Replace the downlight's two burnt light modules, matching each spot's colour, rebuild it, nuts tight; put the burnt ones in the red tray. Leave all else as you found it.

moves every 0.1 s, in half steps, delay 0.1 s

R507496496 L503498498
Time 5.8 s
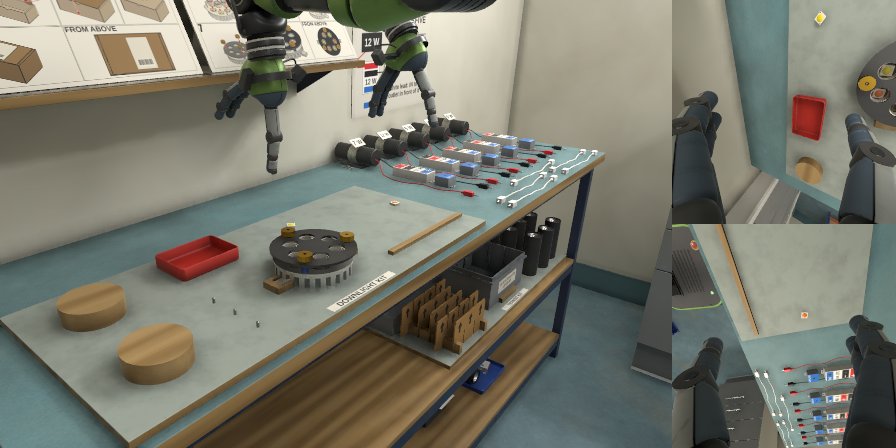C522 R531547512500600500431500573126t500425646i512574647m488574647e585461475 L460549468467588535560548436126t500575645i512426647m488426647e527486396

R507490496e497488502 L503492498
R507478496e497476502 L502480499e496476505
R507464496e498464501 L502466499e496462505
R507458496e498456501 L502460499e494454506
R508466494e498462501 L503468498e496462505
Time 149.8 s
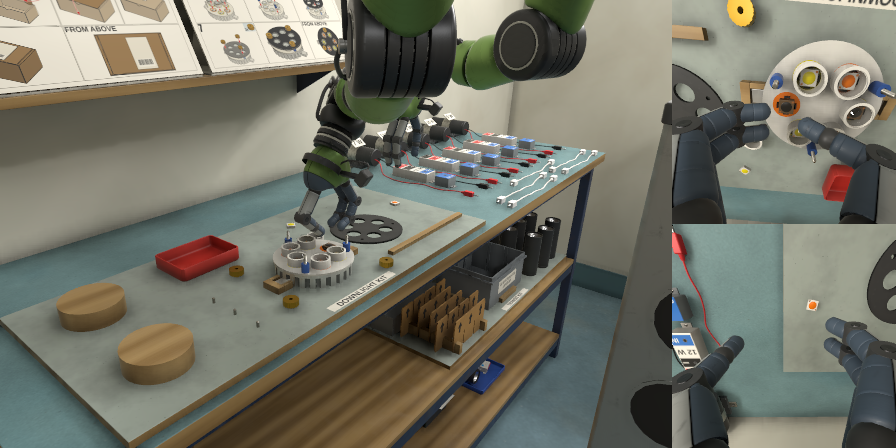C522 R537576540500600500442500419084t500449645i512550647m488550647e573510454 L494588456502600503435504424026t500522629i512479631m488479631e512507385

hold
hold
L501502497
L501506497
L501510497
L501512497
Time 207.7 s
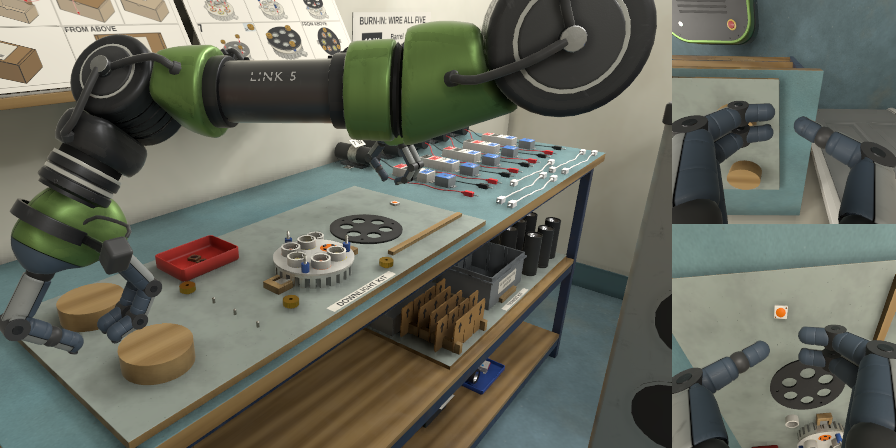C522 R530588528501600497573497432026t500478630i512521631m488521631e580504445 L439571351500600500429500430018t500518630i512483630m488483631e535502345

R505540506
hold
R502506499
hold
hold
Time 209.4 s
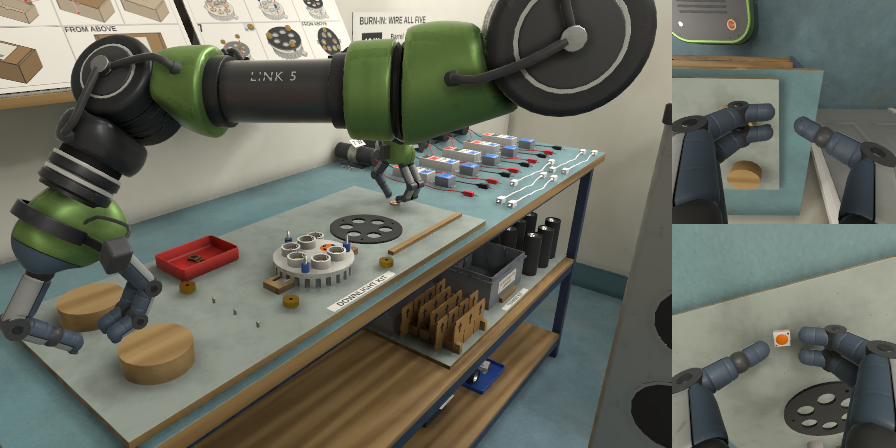C522 R532599529502600497565497424026t500478630i512521631m488521631e578503449 L440571351500600500429500430018t500518630i512483630m488483631e535502345

R502510499
R502512499
R502510499
R502512499
R502510499
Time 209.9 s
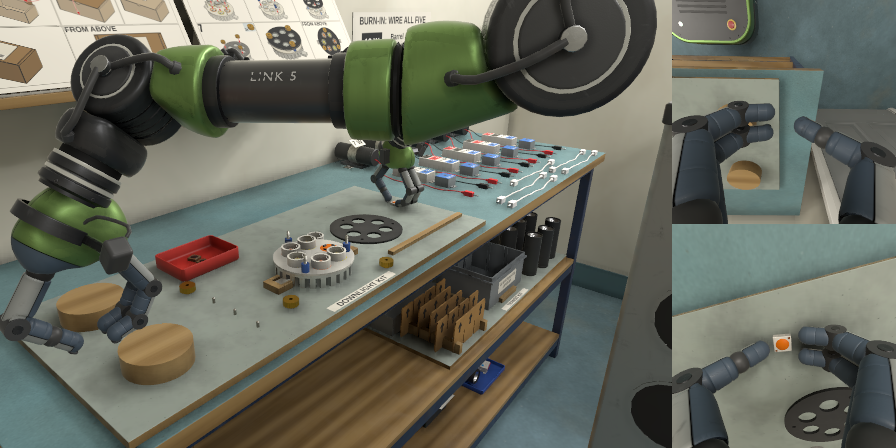C522 R531601529502600497565497424026t500478630i512521631m488521631e577503451 L440571351500600500429500430018t500518630i512483630m488483631e535502345

R502498499t500499500
R503496496
hold
hold
hold
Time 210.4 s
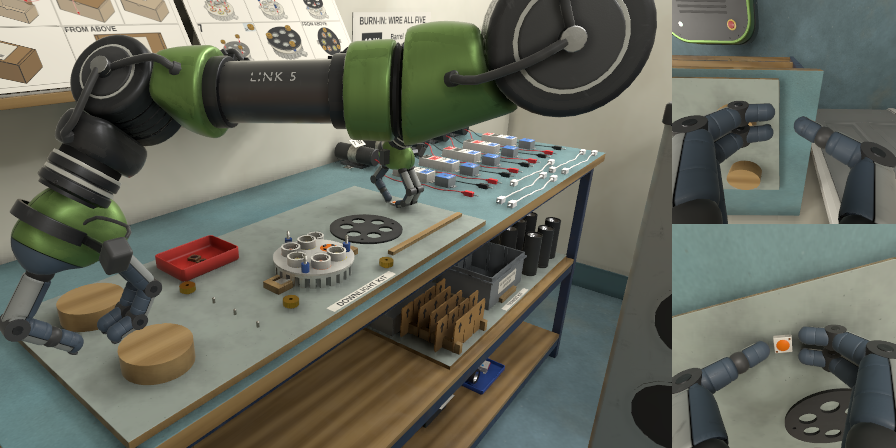C522 R531602529502600498565497424026t500478629i512521631m488521631e577503451 L439571351500600500429500430018t500518630i512483630m488483631e535503345

hold
Rt500504500i500495500m500496500
Rt500505500m500495500
Ri500494500m500495500
Rt500505500i500494499m500495500
Rt500505500i500494500m500495500
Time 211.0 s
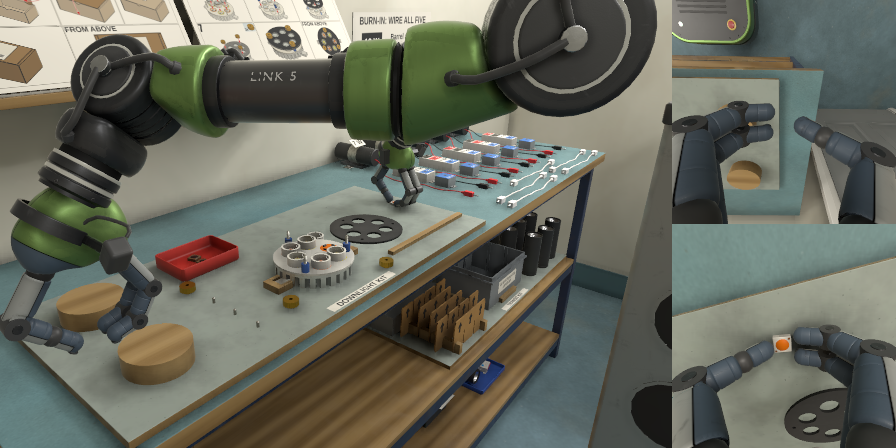C522 R531601529502600497565497424017t500482629i512516631m488516631e577503451 L440571351500600500429500430018t500518630i512483630m488483631e535502345

Rt500505500i500495500m500495500
Rt500505500i500498500m500495500
Rt500501499i500499499m500499499
R502502499t500503498i500497498m500497498
Rt500502498
R502500499t500503498i500496498m500496498
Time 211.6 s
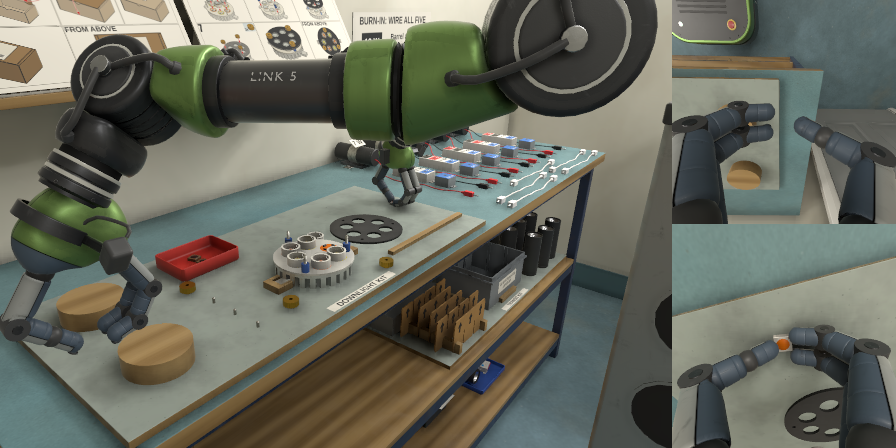C522 R531601529502600498565497424010t500486629i512513631m488513631e577503451 L440571351500600500429500430018t500518630i512483630m488483631e535502345

hold
Rt500504499
hold
Rt500504498i500495498m500495498
hold
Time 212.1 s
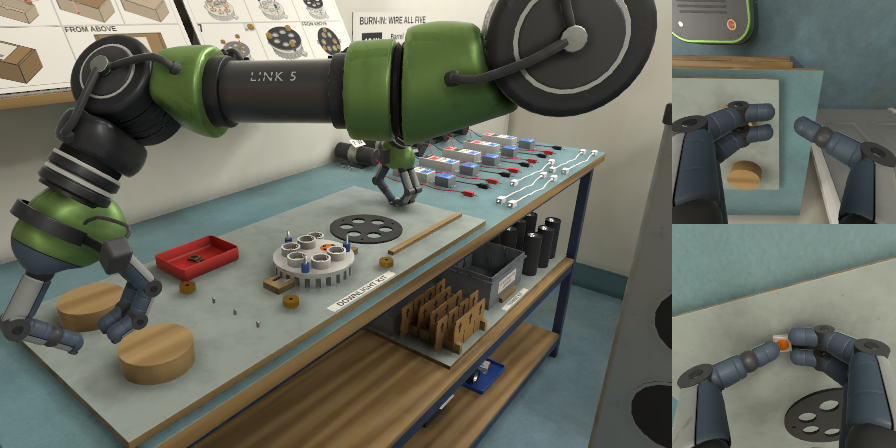C522 R531601529502600498565497424008t500487628i512513631m488513631e577503451 L439571351500600500429500430018t500518630i512483630m488483631e535502345

Rt500505497i500494497m500494497
hold
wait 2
R502490499
R502478499
R501460497
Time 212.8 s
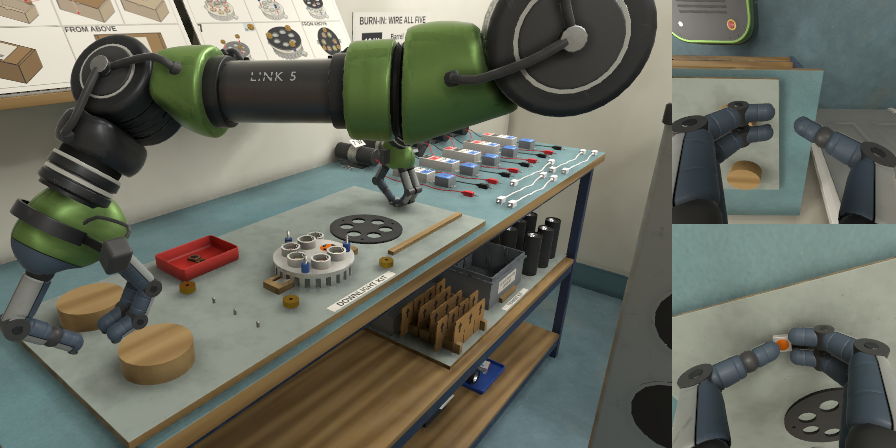C522 R531601529502600497565497424008t500487628i512512631m488512631e577503451 L439571351500600500429500430018t500518630i512483630m488483631e535502345

R495446491500496500500
R481450463500476500500
R466462430499454498500
R450478400500432500500
R441490382500420500500
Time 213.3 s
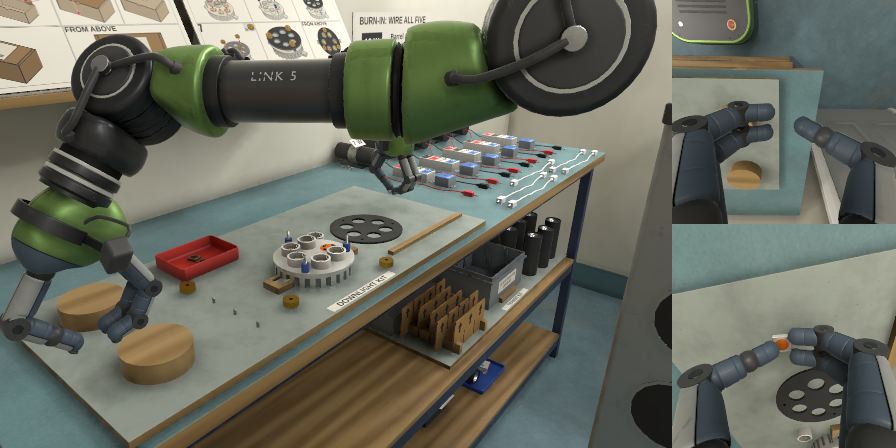C522 R529593525503600498572496431008t500487628i512512631m488512631e580504444 L440571351500600500429500430018t500518630i512483630m488483631e535502345

R438496372498414501500
R437498371498414501500
R437500371498412501500
R434500370498412501500
R434500370498412501500
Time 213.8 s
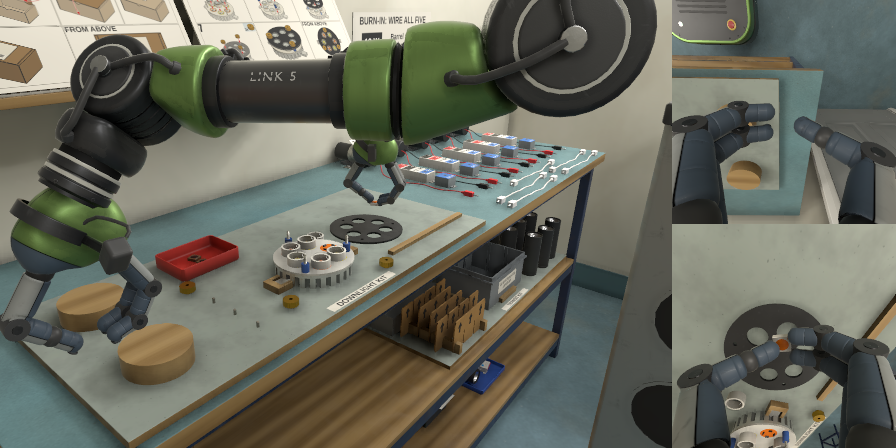C522 R517591500504600500598496482008t500487628i512512631m488512631e584505436 L439571351500600500429500430018t500518630i512483630m488483631e535502345

R434500370498412501500
R436500369496412502500
R437500371496412502500
R441500378496418502500
R445500386498424501500
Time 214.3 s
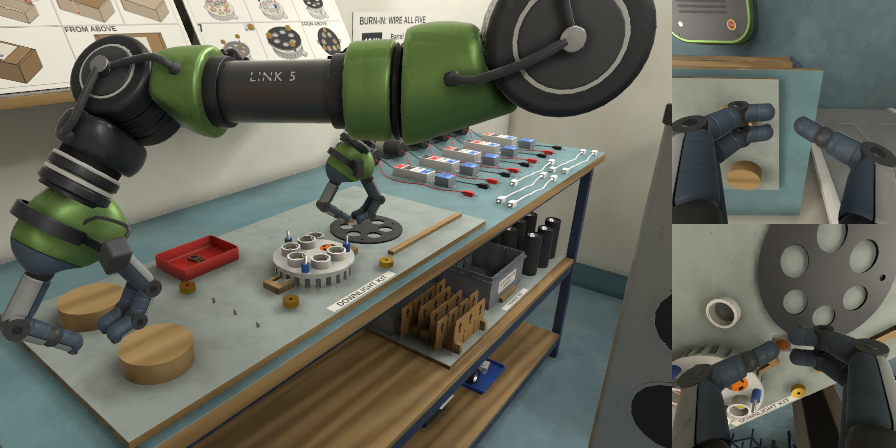C522 R503592474504600502591495542008t500487628i512512631m488512631e584505435 L439571351500600500429500430018t500518630i512483630m488483631e535502345

R455500409497440499500
R467498432497454499500
R481498460497472499500
R492498480498486501500
hold
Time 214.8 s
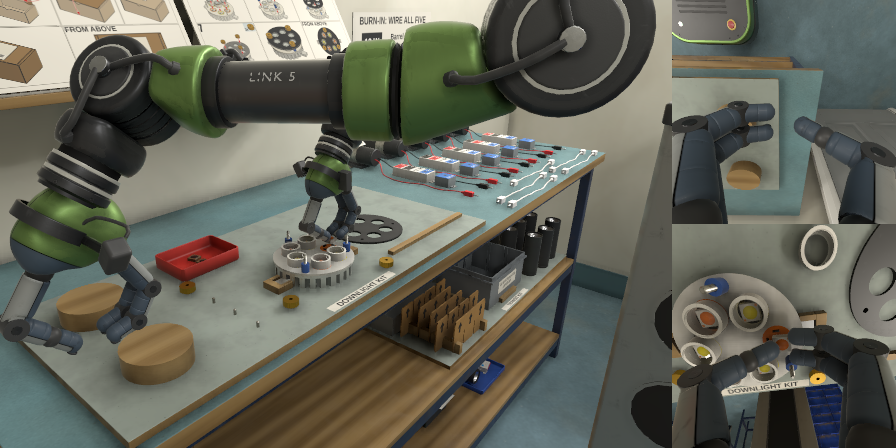C522 R494592457503600503566495575008t500487628i512512631m488512631e578504436 L439571351500600500429500430018t500518630i512483630m488483631e535502345

hold
hold
hold
R503504501497502504500
R504508500496502509500
R506510499
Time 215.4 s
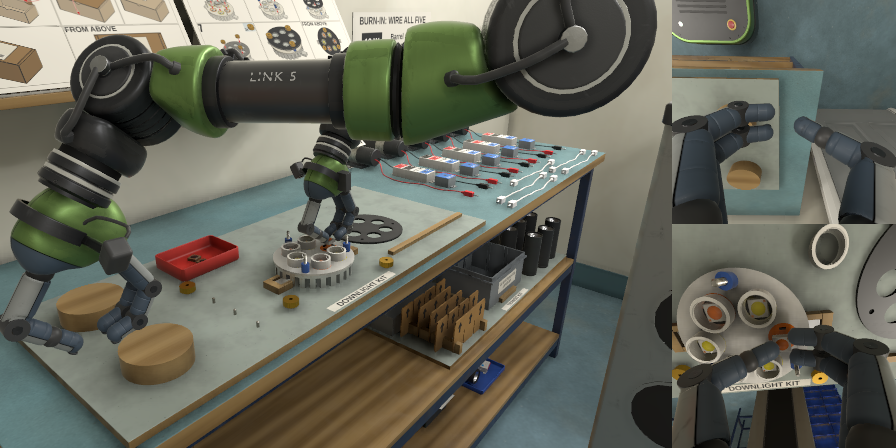C522 R494592456502600503564496576008t500487628i512512631m488512631e578504436 L439571351500600500429500430018t500518630i512483630m488483631e535502345

R506510499497500508500
R504508500498500505500
R503508501
R503508501t500507496i500495498m500495498
R500506500
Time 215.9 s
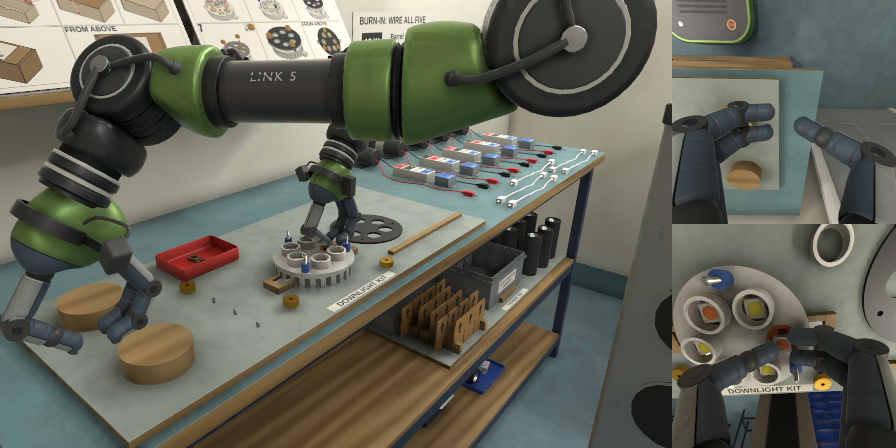C522 R495594456498600500565501576008t500487628i512512631m488512631e579504436 L439571351500600500429500430018t500518630i512483630m488483631e535502345

R502506499
R502498499
hold
hold
hold
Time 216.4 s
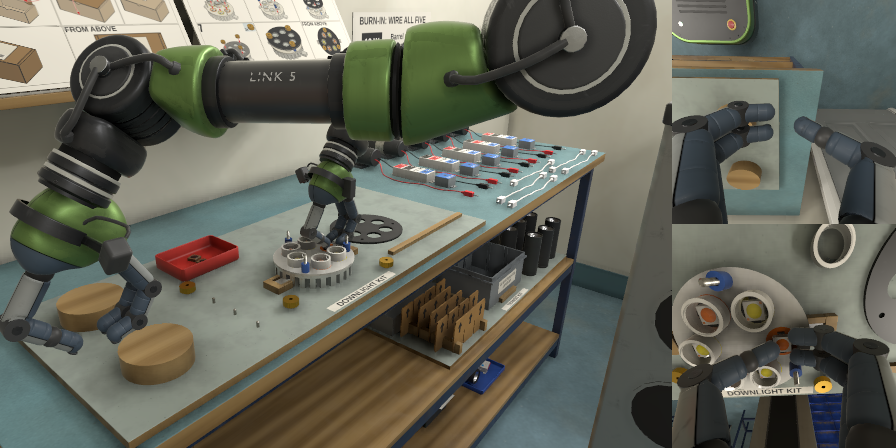C522 R494594456498600500565501576008t500487628i512512631m488512631e579504436 L439571351500600500429500430018t500518630i512483630m488483631e535503345

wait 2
Rt500505497m500496497
Rt500502499i500498499m500498499
R502500499t500499500i500501500m500501500
Rt500498500i500502500m500502500
Rt500496500i500504500m500504500
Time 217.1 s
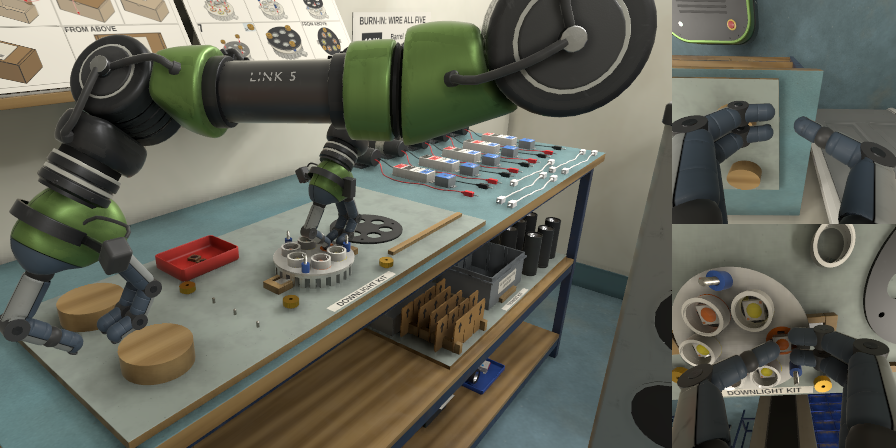C522 R494594456498600500565501576008t500487628i512512631m488512631e579504436 L439571351500600500429500430018t500518630i512483630m488483631e535502345

Rt500495500i500505500m500505500
hold
Rt500497501i500503500m500503500
R502498499
R502488499
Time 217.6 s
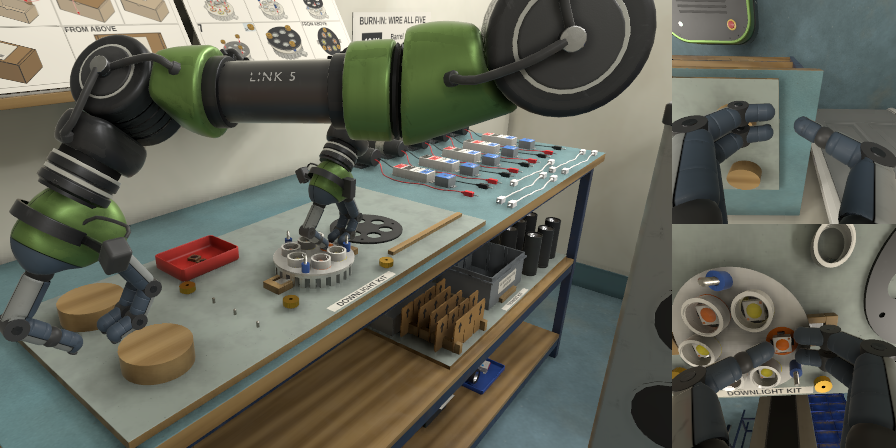C522 R494594456498600500565501576019t500482629i512518631m488518631e579504436 L439571351500600500429500430018t500518630i512483630m488483631e535502345

R502476499501500497500
R502464499503500494500
R500462500504500491500m500500499
R500470500
hold
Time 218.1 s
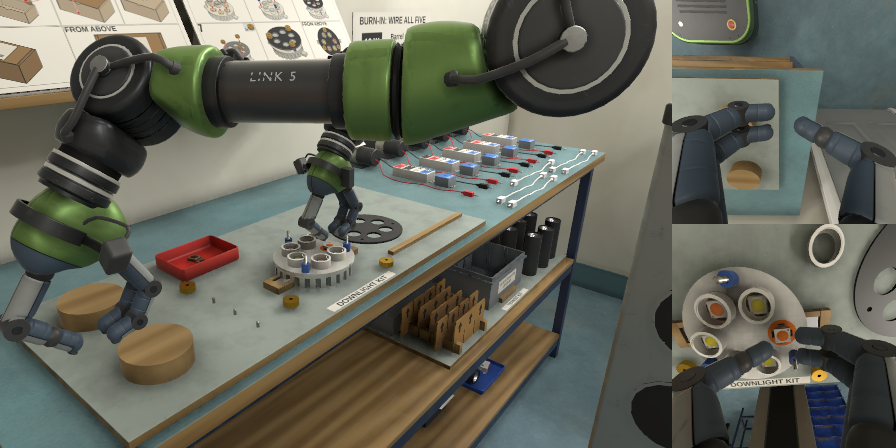C522 R495589456501600502565498576020t500481629i512518631m488518631e580505436 L439571351500600500429500430018t500518630i512483630m488483631e535502345

R502492499501500497500
hold
hold
hold
R495500516t500493500i500506499m500507500
R488498538499498503500t500490500i500509499m500509500
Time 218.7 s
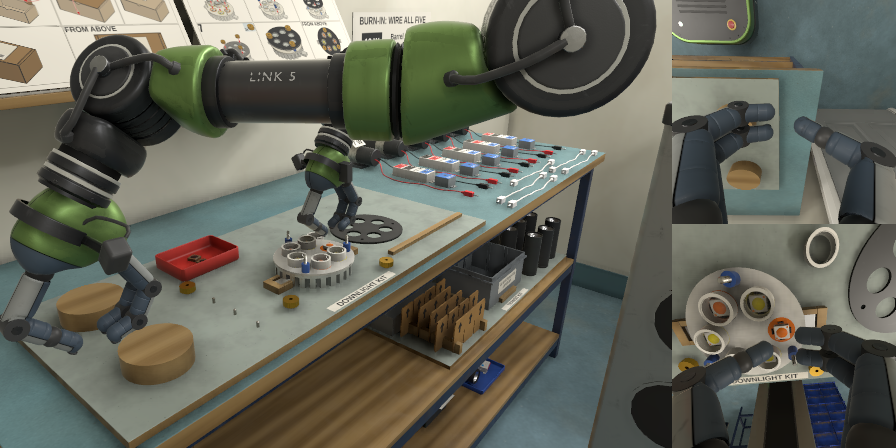C522 R494588456503600502565497576020t500481629i512518631m488518630e580505436 L439571351500600500429500430018t500518630i512483630m488483631e535502345

R477498568
R470500590497498504500
R468502598497498504500
R470508590497498504500m500501500
R481520564
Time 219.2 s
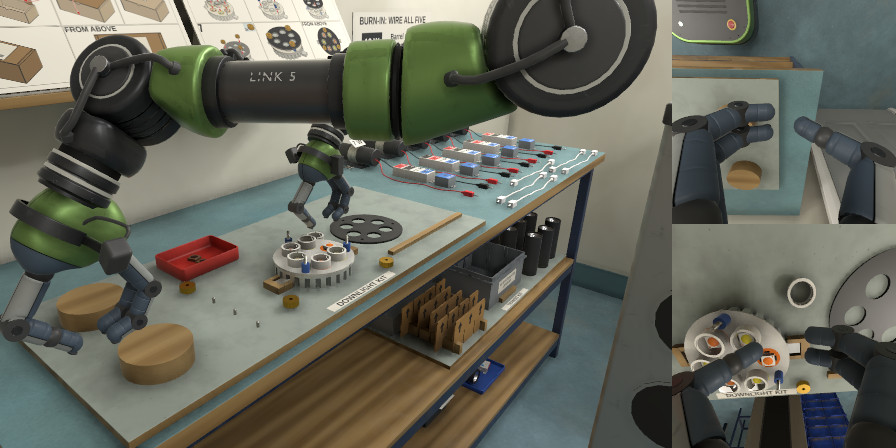C522 R490588469501600501564499577038t500472629i512527630m488527630e571503441 L439571351500600500429500430018t500518630i512483630m488483631e535502345

R491530534
R498526513500498500500
hold
hold
hold
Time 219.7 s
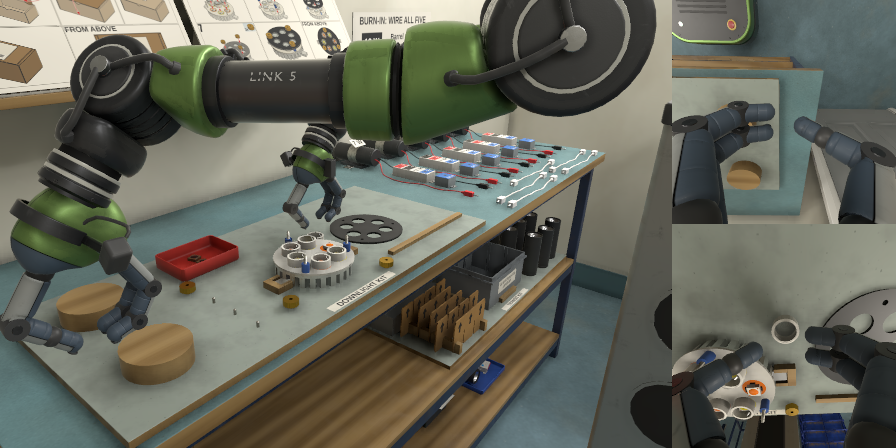C522 R487593477500600500563500578039t500471629i512527630m488527630e564501448 L439571351500600500429500430018t500518630i512483630m488483631e535502345

hold
R502512499
R502526499500502500500
R502536499
R502538499
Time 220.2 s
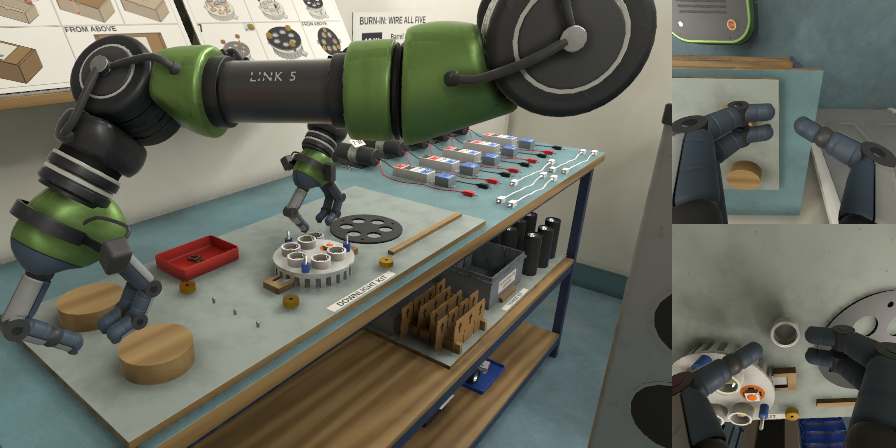C522 R487595477500600500563500577039t500471629i512527630m488527630e563500448 L439571351500600500429500430018t500518630i512483630m488483631e535502345

R504532498
R502526499
R502516499
hold
hold
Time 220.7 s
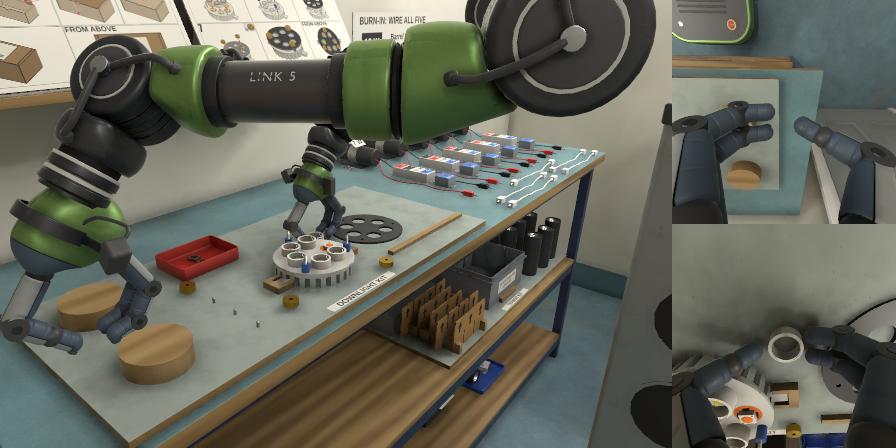C522 R487601477500600500564500577039t500471629i512527630m488527630e559499451 L439571351500600500429500430018t500518630i512483630m488483631e535502345

R502498499t500504500i500496500m500496500
Rt500505500i500495500m500495500
hold
Rt500505500i500495500m500495500
Rt500505500i500495500m500495500
Rt500502500i500498500m500499500
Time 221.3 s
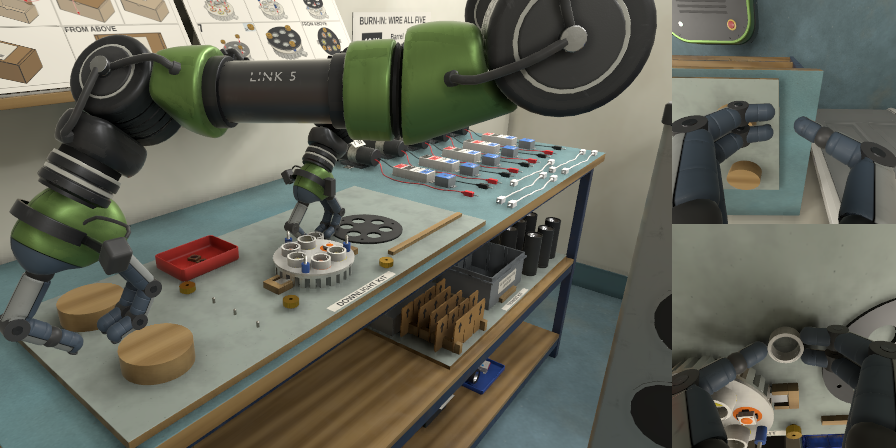C522 R487601477500600500564500577029t500476629i512522630m488522630e559499451 L439571351500600500429500430018t500518630i512483630m488483631e535502345

Rt500501499m500500499
Rt500503498i500498499m500498499
Rt500505497i500497498m500497498
Rm500497499
Rt500505498i500496498m500496499
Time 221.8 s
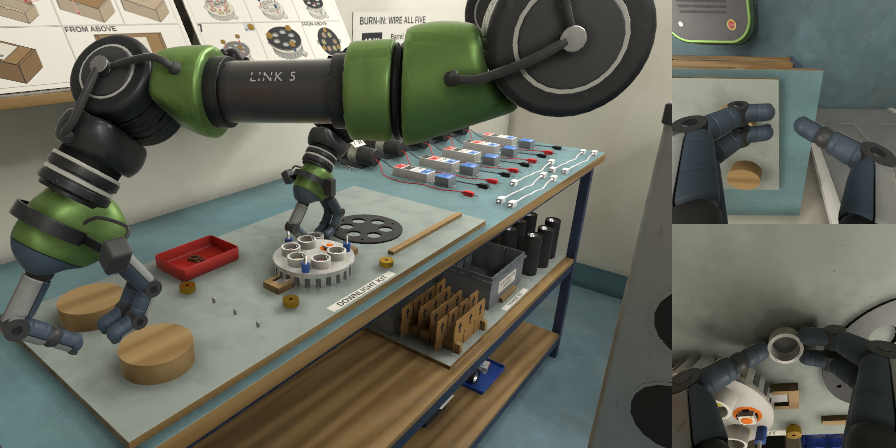C522 R487601477500600500564500577025t500479629i512521630m488521630e559499451 L439571351500600500429500430018t500518630i512483630m488483631e535502345

hold
Rt500504499
hold
hold
R502490499
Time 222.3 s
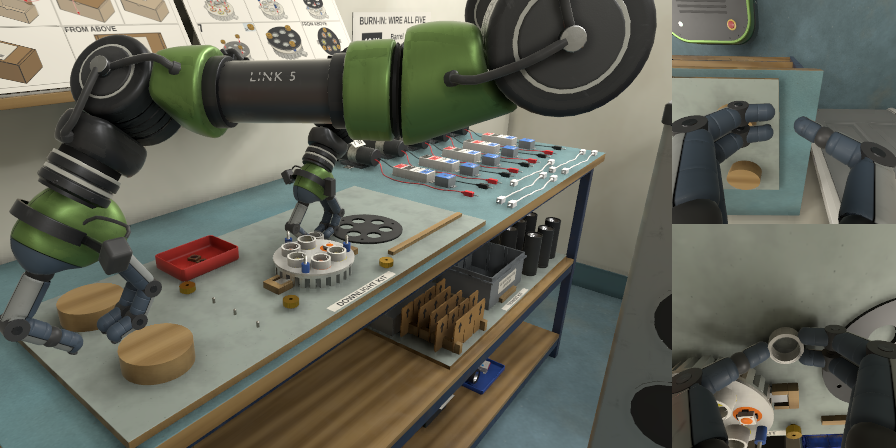C522 R487601477500600500564500577025t500479628i512521630m488520630e559499451 L439571351500600500429500430018t500518630i512483630m488483631e535502345

R502482499
R502468499
R504456498
R507440487
R510432472
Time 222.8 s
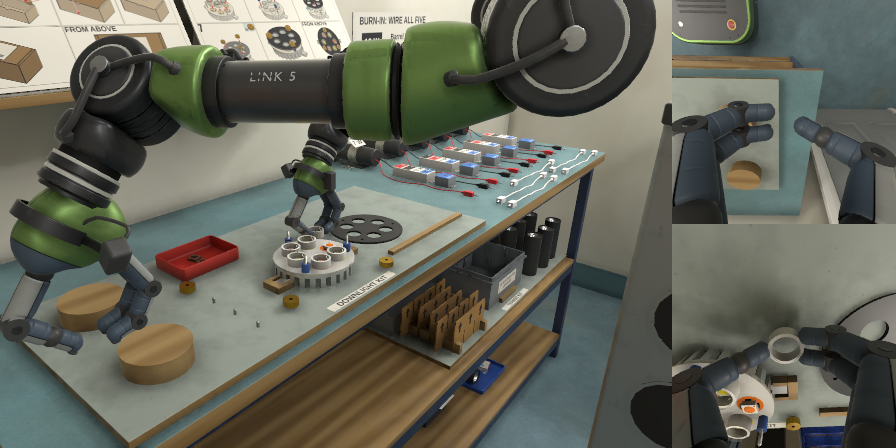C522 R487597477500600500564500577025t500479629i512521630m488520630e562500449 L439571351500600500429500430018t500518630i512483630m488483631e535502345

R520444442
R528466415500502500500
R533486399
R532496402
R525506426
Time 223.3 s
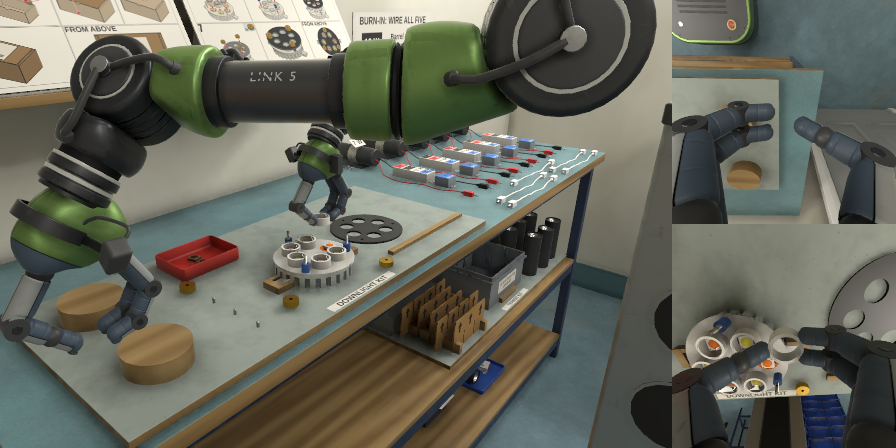C522 R491588465500600501564500577025t500479629i512521630m488520630e574504440 L439571351500600500429500430018t500518630i512483630m488483631e535502345

R517514450
R509514475
hold
hold
hold
